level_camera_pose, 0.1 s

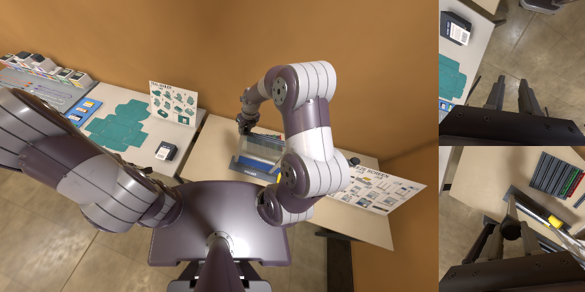R 129 617 419, 1 100 -1, 91 0 42, 35. L -382 647 166, -22 98 3, 1 4 -100, 28. Base. Head 0 62. Camera 1829, 0 88 47, 100 0 0
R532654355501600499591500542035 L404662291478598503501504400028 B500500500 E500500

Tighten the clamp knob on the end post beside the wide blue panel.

R532654355500600499593500537026 E501500
